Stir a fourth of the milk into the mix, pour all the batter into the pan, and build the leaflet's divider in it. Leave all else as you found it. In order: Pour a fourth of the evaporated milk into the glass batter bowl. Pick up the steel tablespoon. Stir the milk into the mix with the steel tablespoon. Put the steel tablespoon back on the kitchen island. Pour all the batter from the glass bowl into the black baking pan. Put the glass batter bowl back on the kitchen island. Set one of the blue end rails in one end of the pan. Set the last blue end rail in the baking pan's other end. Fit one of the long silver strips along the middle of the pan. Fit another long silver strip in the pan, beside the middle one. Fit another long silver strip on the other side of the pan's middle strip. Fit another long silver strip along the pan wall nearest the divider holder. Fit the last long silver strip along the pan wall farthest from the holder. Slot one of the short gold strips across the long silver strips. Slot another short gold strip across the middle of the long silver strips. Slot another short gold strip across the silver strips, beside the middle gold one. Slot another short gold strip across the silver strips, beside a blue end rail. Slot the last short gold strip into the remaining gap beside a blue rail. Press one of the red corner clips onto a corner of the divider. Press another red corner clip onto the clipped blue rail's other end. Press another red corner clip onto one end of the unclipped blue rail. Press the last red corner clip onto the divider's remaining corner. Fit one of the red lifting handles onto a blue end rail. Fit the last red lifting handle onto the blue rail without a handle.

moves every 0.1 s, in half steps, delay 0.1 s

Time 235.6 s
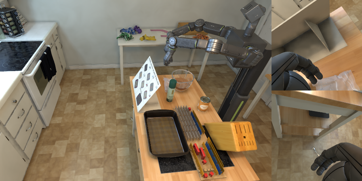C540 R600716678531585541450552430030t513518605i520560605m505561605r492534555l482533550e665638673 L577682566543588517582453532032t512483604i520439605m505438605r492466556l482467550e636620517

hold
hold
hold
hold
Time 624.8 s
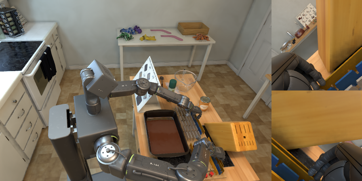C540 R622727379520598502597479509005t512531604i520549605m505548605r492534556l482533550e547661319 L615728453518598502402518491005t513469604i520452606m505452605r492466556l482467550e513669467

hold
hold
hold
hold
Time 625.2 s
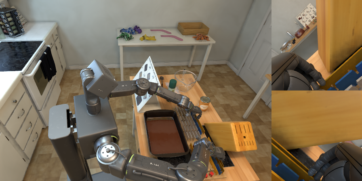C540 R622727379520598502597479509005t512531604i520549605m505548605r492534556l482533550e547661319 L615728453518598502402518491005t513469604i520452606m505452605r492466556l482467550e513669467

hold
hold
hold
hold
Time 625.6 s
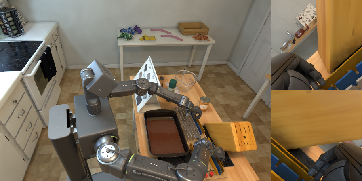C540 R622727379520598502597479509005t512531604i520549605m505548605r492534556l482533550e547661319 L615728453518598502402518491005t513469604i520452606m505452605r492466556l482467550e513669467

hold
hold
hold
hold
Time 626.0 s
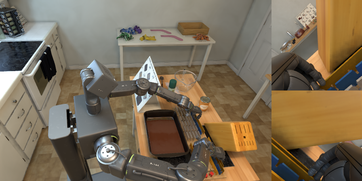C540 R622727379520598502597479509005t512531604i520549605m505548605r492534556l482533550e547661319 L615728453518598502402518491005t513469604i520452606m505452605r492466556l482467550e513669467

hold
hold
hold
hold
